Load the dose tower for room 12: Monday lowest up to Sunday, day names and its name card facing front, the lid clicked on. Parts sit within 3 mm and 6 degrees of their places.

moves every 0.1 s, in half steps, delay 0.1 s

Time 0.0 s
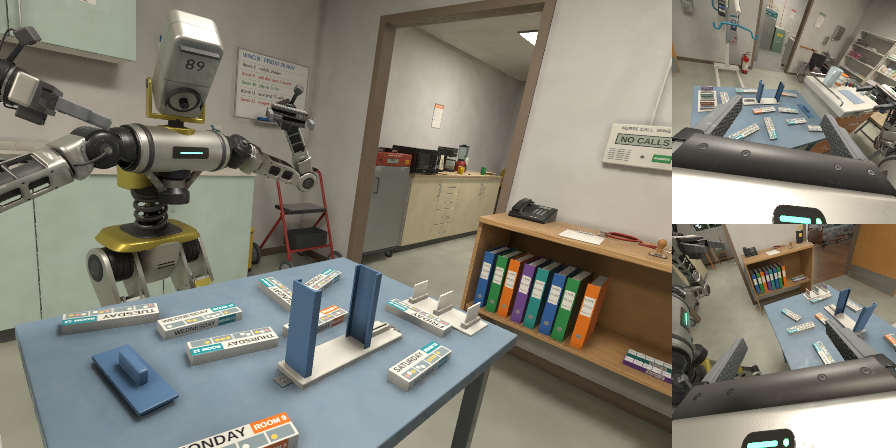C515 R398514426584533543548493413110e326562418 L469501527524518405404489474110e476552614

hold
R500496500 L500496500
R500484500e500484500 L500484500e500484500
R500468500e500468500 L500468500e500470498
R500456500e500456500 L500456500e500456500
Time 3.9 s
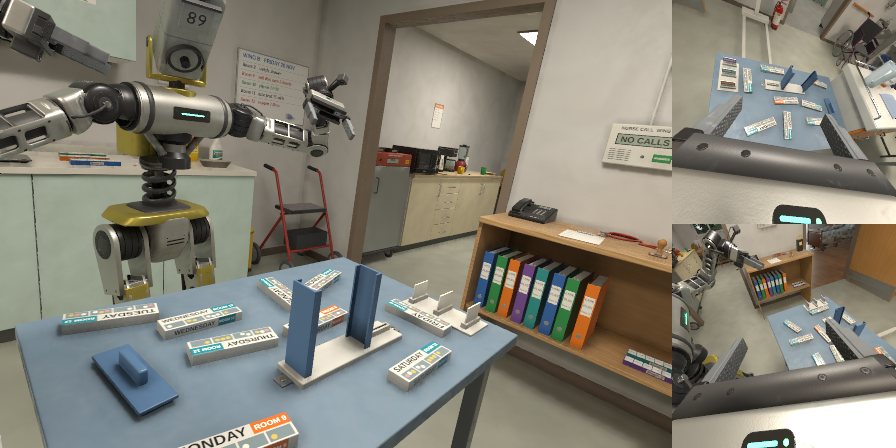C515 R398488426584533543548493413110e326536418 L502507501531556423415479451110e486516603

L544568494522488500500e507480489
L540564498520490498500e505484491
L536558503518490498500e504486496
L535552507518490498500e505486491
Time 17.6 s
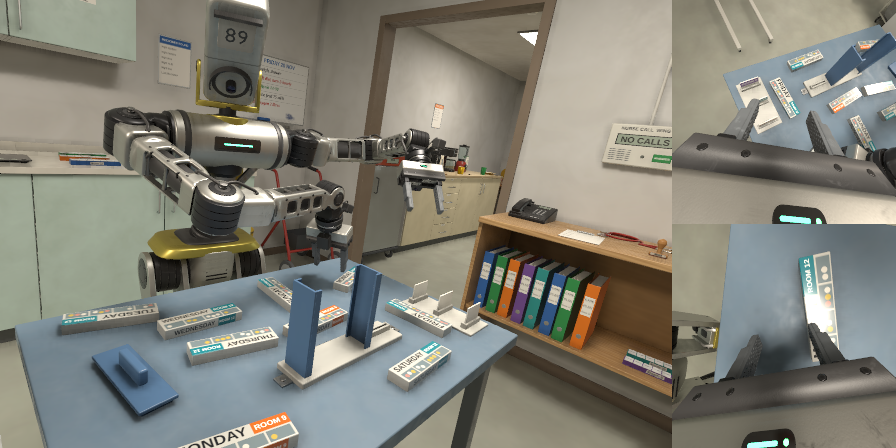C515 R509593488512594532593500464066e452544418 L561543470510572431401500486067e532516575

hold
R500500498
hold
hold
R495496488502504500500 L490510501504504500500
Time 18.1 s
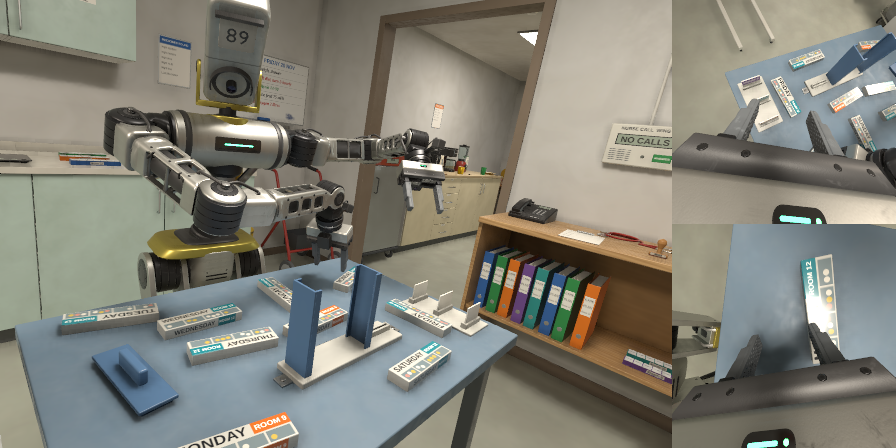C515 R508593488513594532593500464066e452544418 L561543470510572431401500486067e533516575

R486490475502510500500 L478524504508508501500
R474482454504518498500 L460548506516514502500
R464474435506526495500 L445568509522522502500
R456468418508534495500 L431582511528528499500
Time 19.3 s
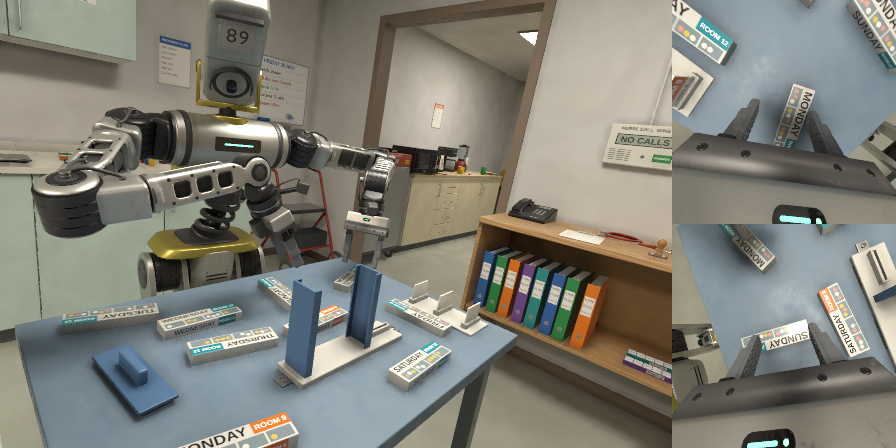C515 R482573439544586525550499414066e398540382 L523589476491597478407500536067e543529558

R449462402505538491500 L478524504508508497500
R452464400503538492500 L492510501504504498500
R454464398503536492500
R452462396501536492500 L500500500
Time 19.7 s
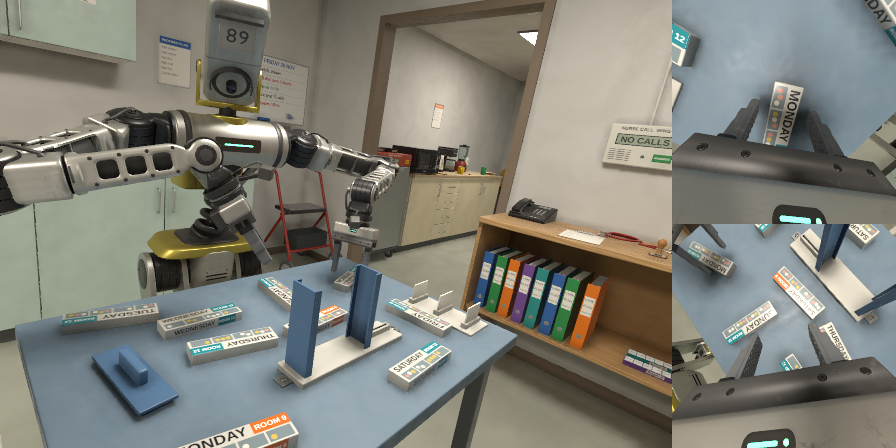C515 R471565417555582513524500403066e373534383 L519593477493599484409500541067e545531554

R446462399501538490500
R443462403501538490500
R441462403499538490500
R441462403497538490500
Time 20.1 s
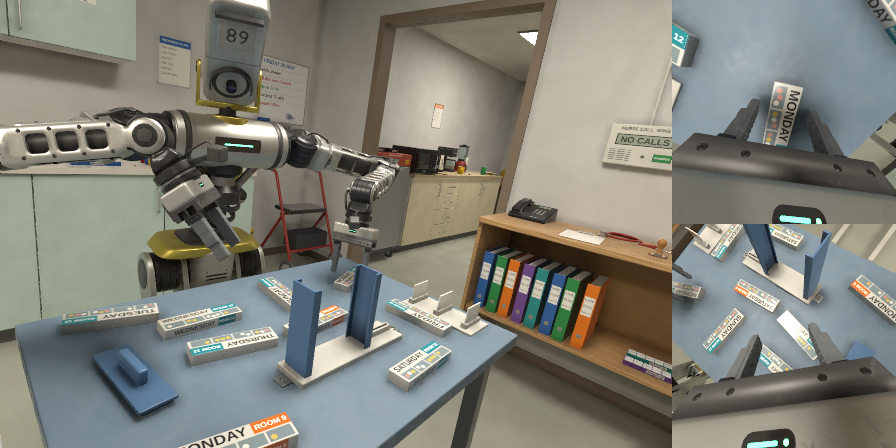C515 R459557395563578497495500400066e352526391 L519593477493599484409500541067e545531554

R443464407497538490500
R452468418499532492500
R464474433499526494500
R476484454498518496500
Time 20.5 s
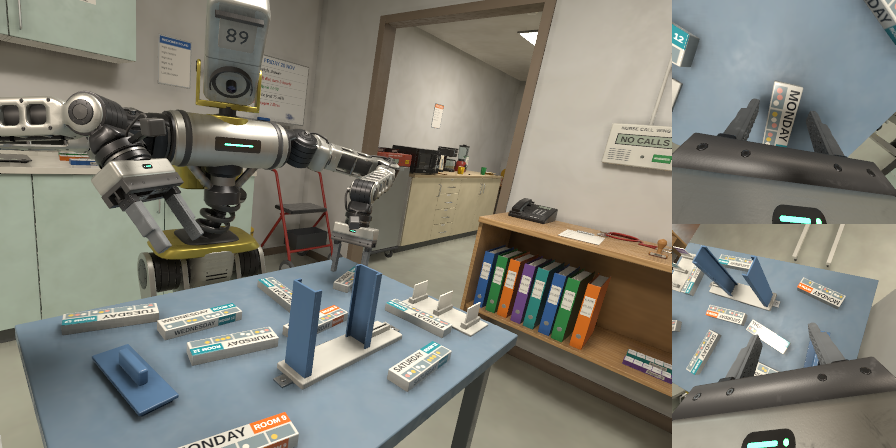C515 R448549376565573480470501405066e341520399 L519593477493599484409500541067e545531554

R485490471498510498500
R493496487
R498498496500502500500
hold
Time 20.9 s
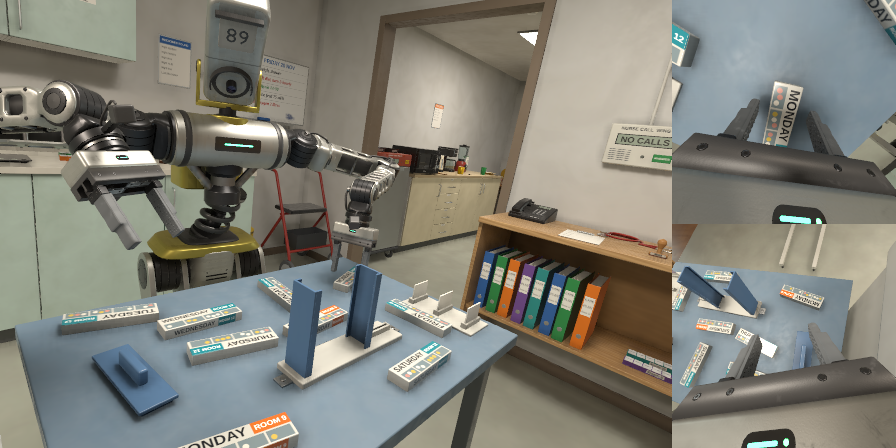C515 R445547371565572475463500407066e340519401 L519593477493599484409500541067e545531554

hold
L500514498
L500528498e501504494
L498534498e503502492
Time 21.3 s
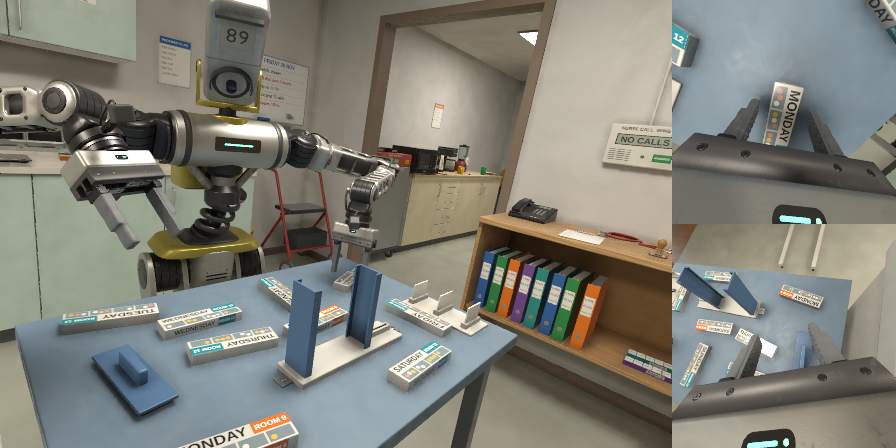C515 R445547371564572474463500407066e340519401 L519596477493599484409500541067e545532554

L498528496e501510494
L498516498e500508498
hold
hold
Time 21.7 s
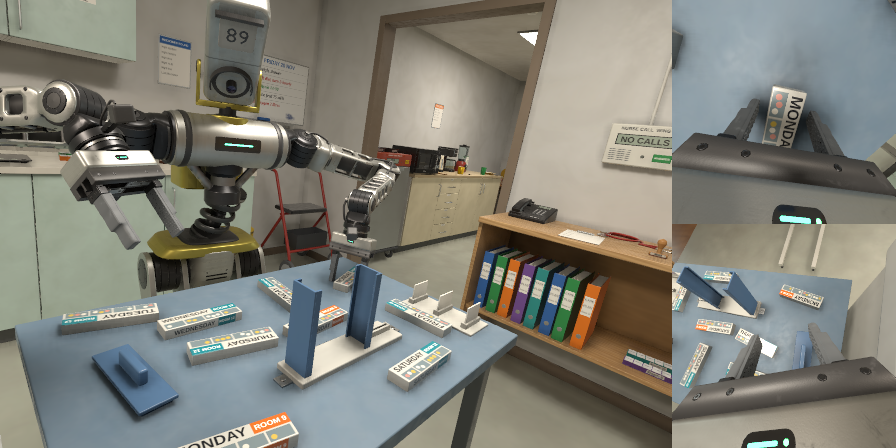C515 R445547371564572474463500407066e340519401 L519600477493599484409500541067e545533553

L500500500500500500468
hold
hold
hold
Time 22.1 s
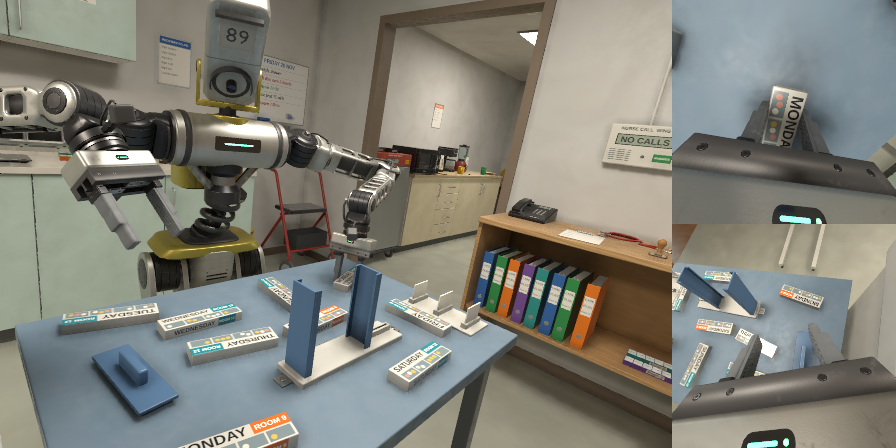C515 R445547371564572475463500407066e340519401 L519600477493599484409500541041e545533553

hold
L500500500500500500493
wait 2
L502484498
L502466498500498500500
L503438490500492500500
L506414479500484500500
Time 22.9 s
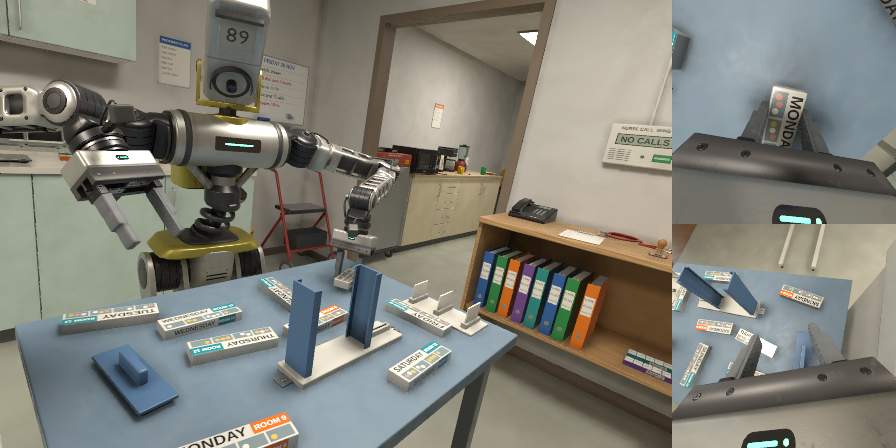C515 R445547371564572474463500407066e340519401 L519595476493598484408500540041e545531553

L505406465500472500500
L500412456500458500500
L495428450500448500500
L495442446500442500500e519490424
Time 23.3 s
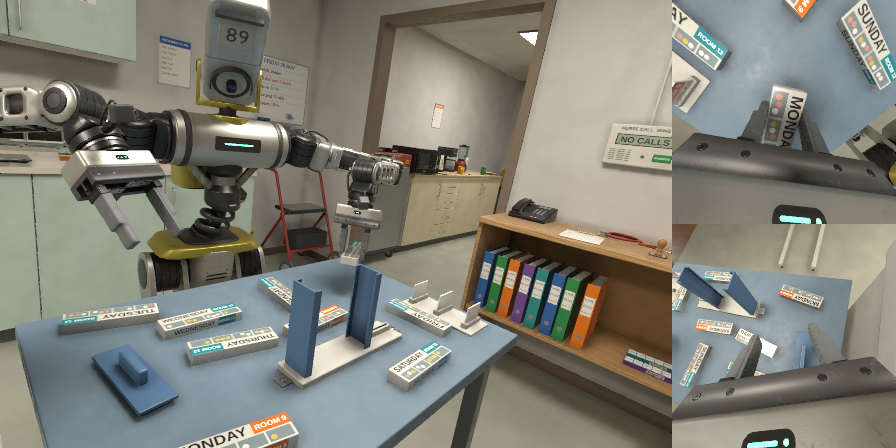C515 R445547371564572474463500407066e340519401 L520576468497598483401500516041e549529542

L497456442500438500500e514492416
L496464440500436500500e508496413
L498474440500436500500e502494413
L500480440500436500500
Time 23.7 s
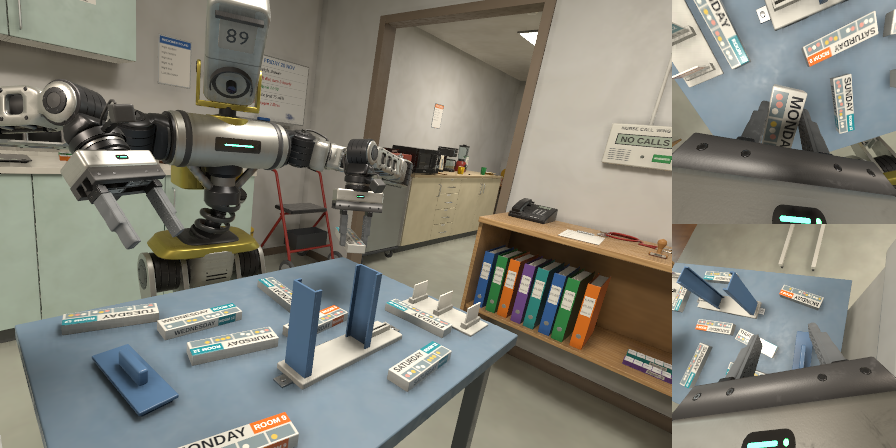C515 R445547371564572474463500407066e340519401 L519566455505598483405500470041e551527524

L500482440500436500500
L498480438500436500500e491482425
L498482440500436500500e487464429
L498482440500436500500e486452433
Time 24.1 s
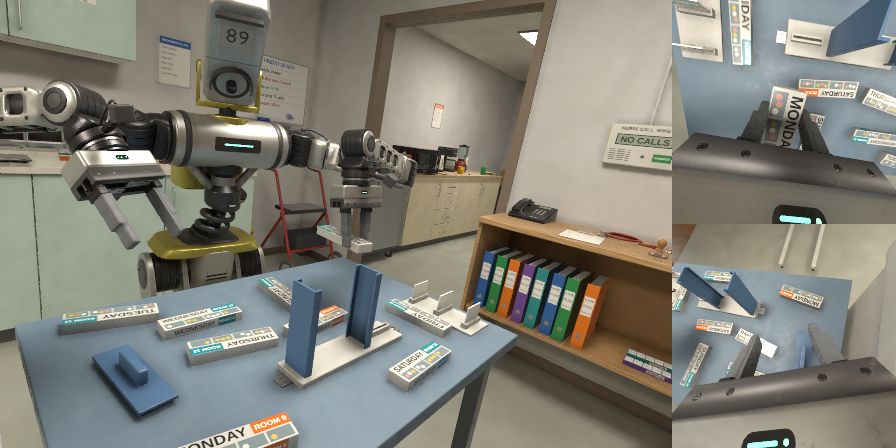C515 R445547371564572474463500407066e340518401 L519562442512599488430500429041e549523507

L496482440498436500500e480454438
L496482440498436500500e474454436
L499482442500436500500e470464437
L499482442500436500500e466466439
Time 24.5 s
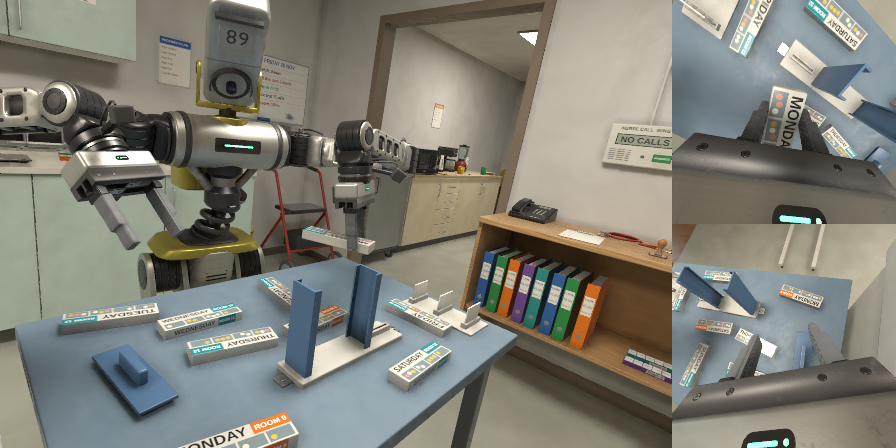C515 R445547371564572474463500407066e340519401 L518558427516599496477500403041e543513492

L497482442500438498500e463464443
L496480440498438498500
L496482440498436500500
L497484442500436500500e448482443
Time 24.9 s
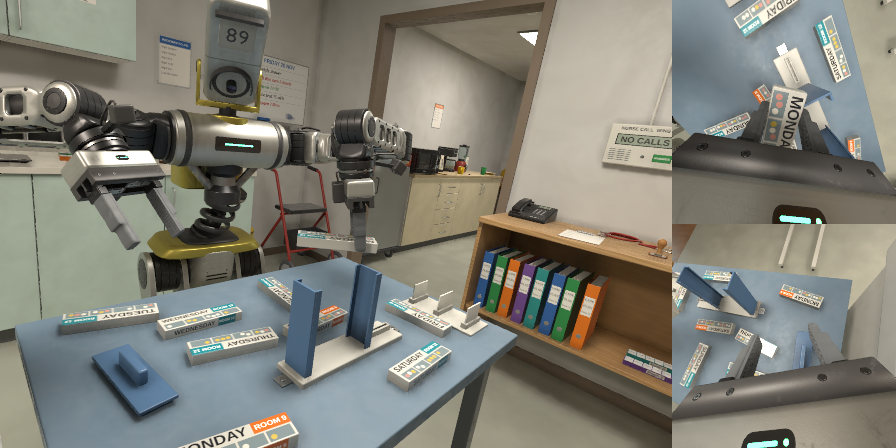C515 R445547371564572474463500407066e340519401 L518554416517599503519500402041e534508479

L495486444500440500500e442474443
L495492446500444500500e441484447
L498508456498454498500
L499526468498466498500
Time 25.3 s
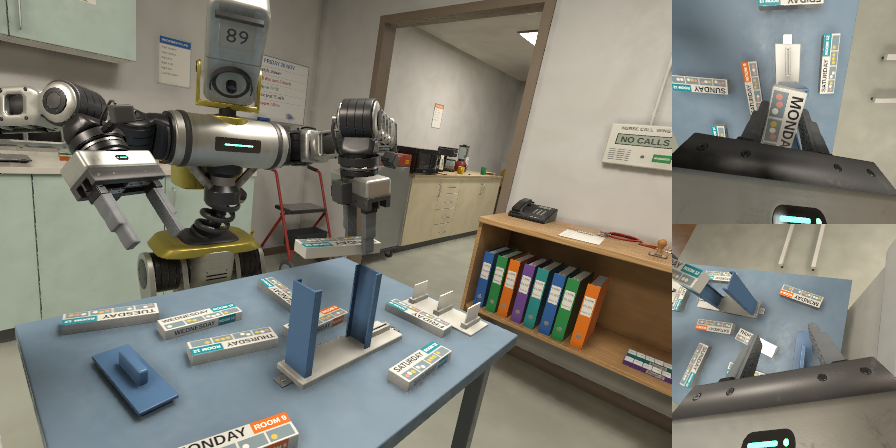C515 R445547371564572474463500407066e340519401 L516552404513599511559501420041e522505468

L500530482500480500500
L499524492500492500500
L500516498
L500508500
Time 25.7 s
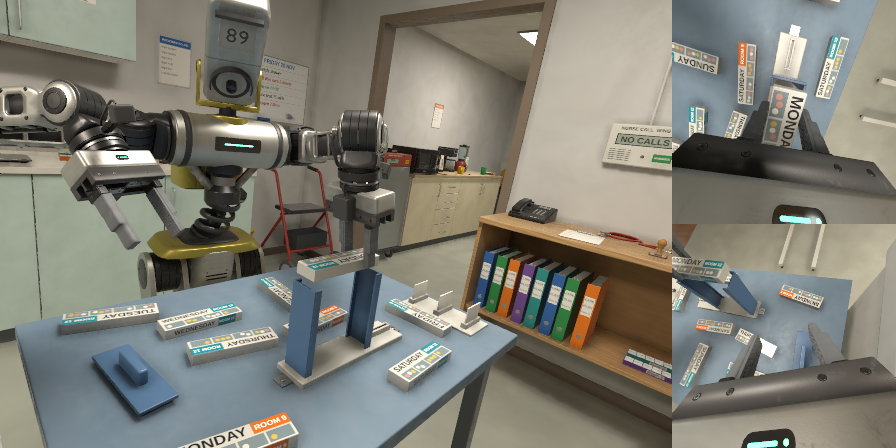C515 R445547371564572474463500407066e340519401 L516558401513598512569500428041e519508465

hold
hold
L506504503498500502500
L509508507
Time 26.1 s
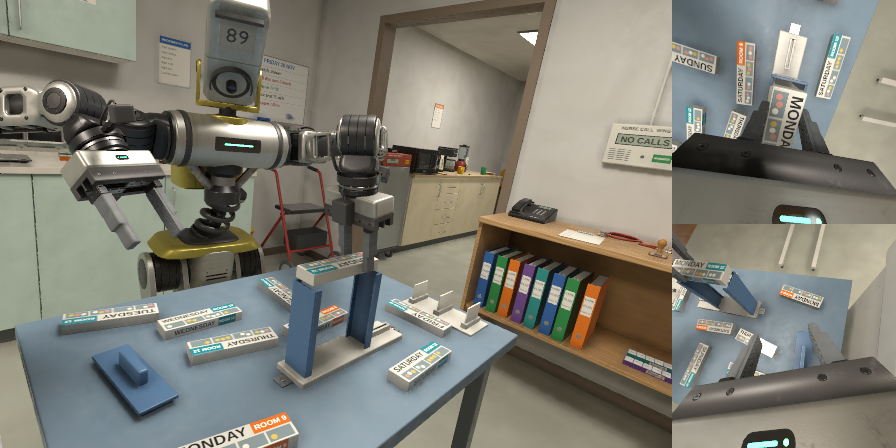C515 R445547371564572475463500407066e340519401 L517559401512599512569500428041e520508466

L507508507
L502508502
L500512500
L500518500500498500500
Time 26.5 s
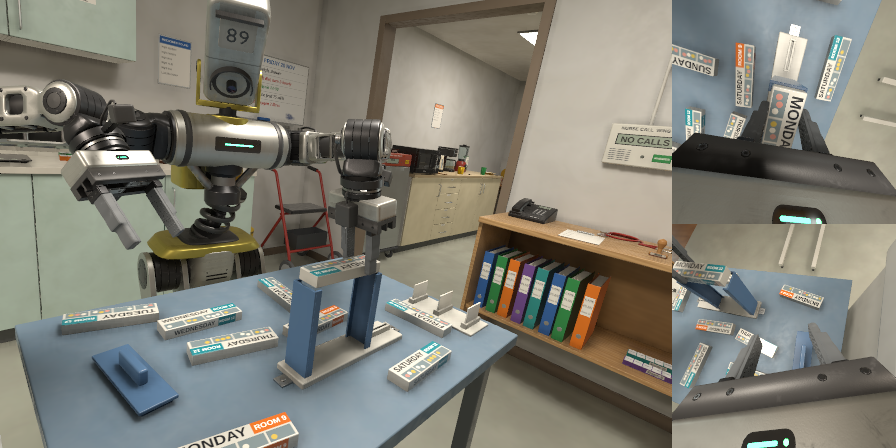C515 R445547371564572474463500407066e340519401 L518561402512599511569500428041e522509467

L500530500
L500542500
L500558500
L500570500
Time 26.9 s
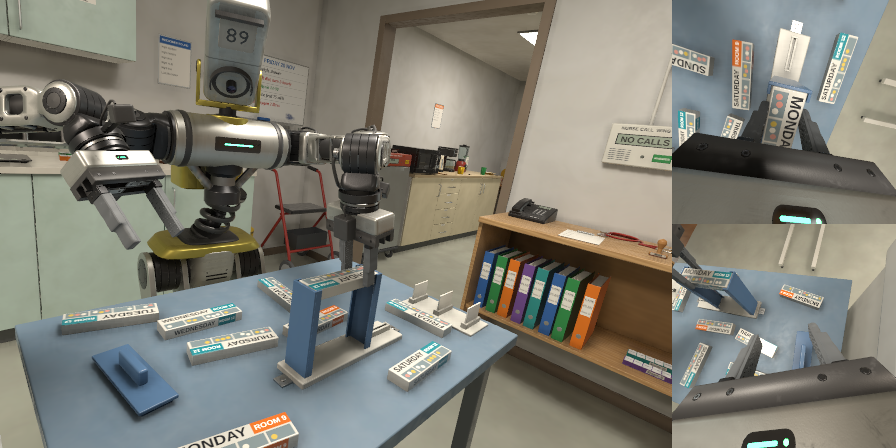C515 R445547371564572474463500407066e340519401 L518568402512599511570500428041e522514467

L500576498
L500576498
L500574500
L500570500
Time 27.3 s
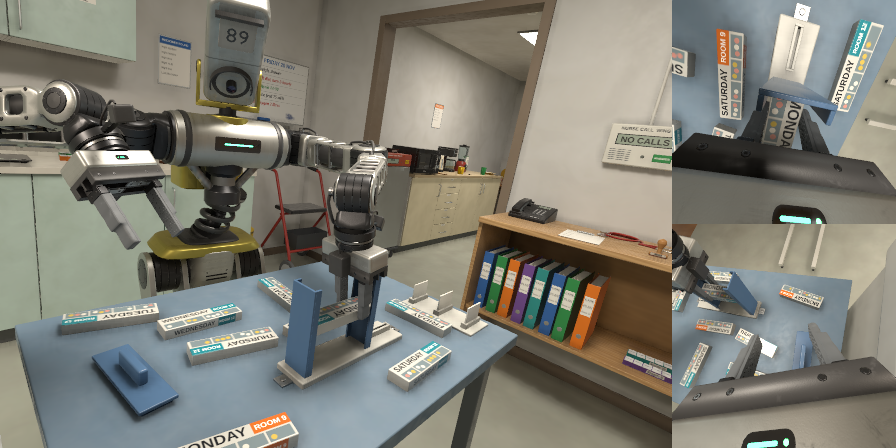C515 R445547371564572474463500407066e340519401 L517585402512599512570500428041e521523466

L500558500
L500544500
L500528498
L500516498
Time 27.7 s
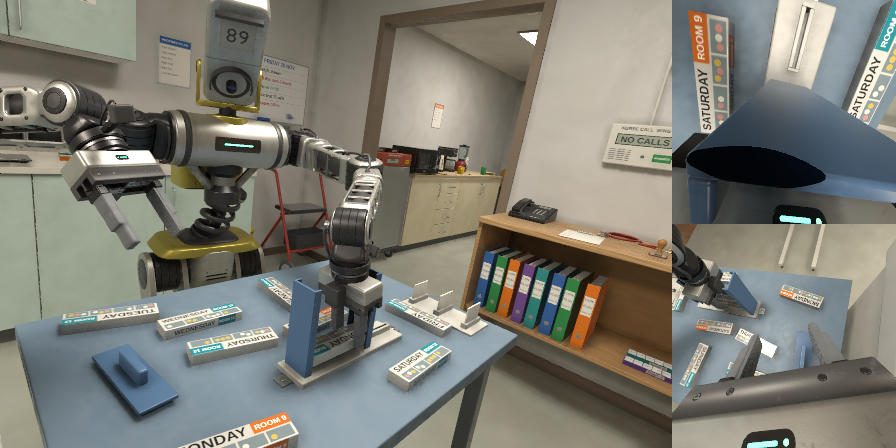C515 R445547371564572474463500407066e340519401 L517597402512599511570500428041e520528465

L500506500
hold
hold
L500500500
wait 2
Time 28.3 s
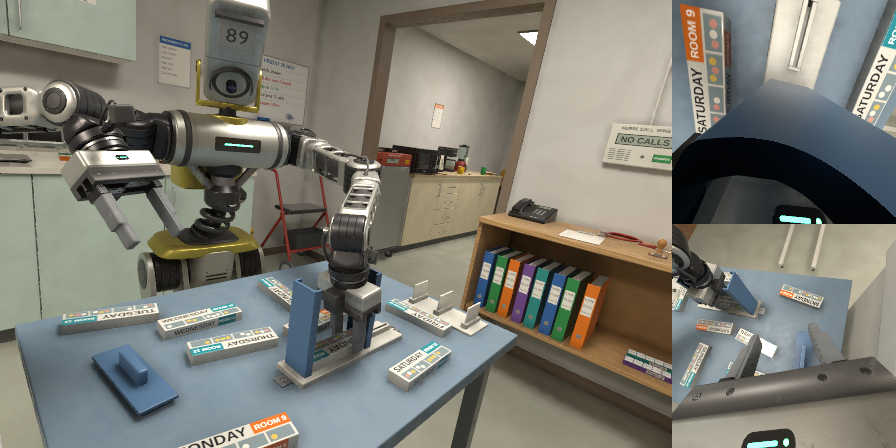C515 R445547371564572475463500407066e340519401 L517597401512599512570500428041e520528465

hold
L500500500500500500513
hold
hold
hold
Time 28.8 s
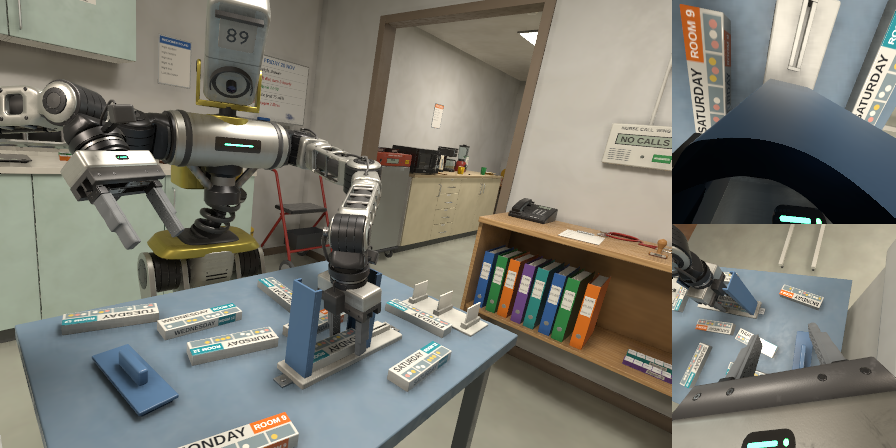C515 R445547371564572474463500407066e340519401 L517597401512599512570500428054e520528465

R498504502500498500500 L500496500
R495512511500492502500 L500486500
R490526523501484506500 L500466500
R480544540503472510500 L500438500
R473560555503460514500 L500412500
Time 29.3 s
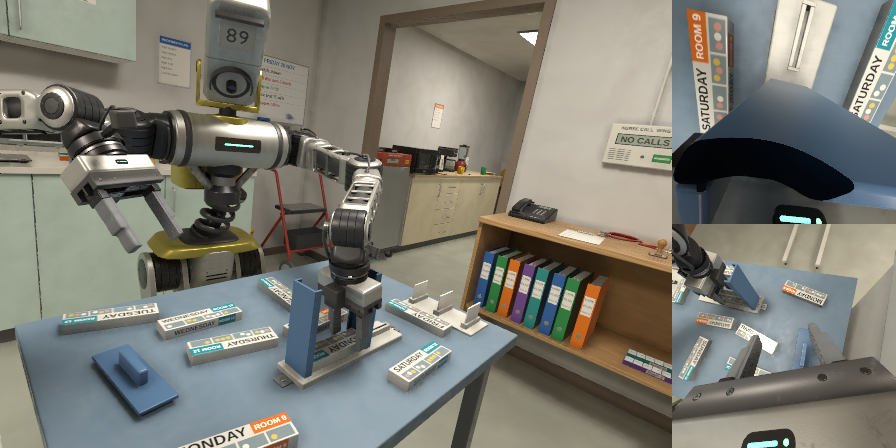C515 R443551375564574480471500404066e337518403 L517592401512599512570500428054e521524466

R466572563501450516500 L500394500
R460580570502446518500 L500388502500502500500
R459582572500444518500 L505390506502504500500
R458582570498444518500 L507404515504512498512
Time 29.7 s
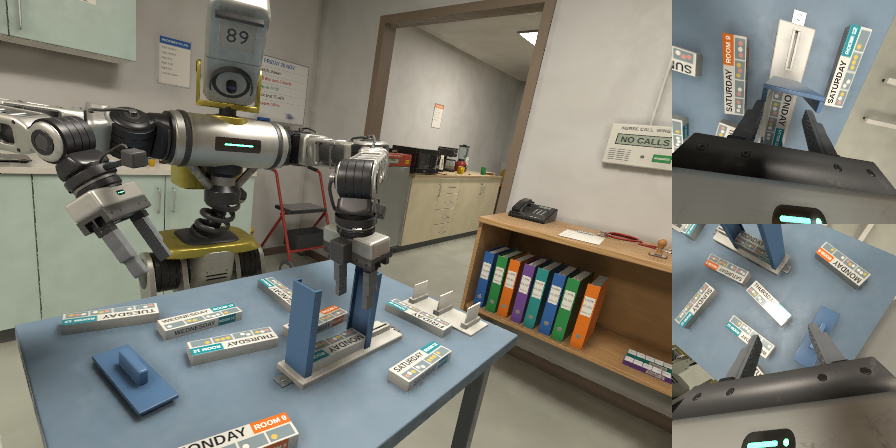C515 R435567389557582505508500400066e335516406 L518569402512599511569500427054e522512467

R460580568496446518500 L517428529505528493500
R462574562494450517500 L524450542507540491500
R467560551493458513500 L533470553507548487500
R473546539495468511500 L535484557507556485500
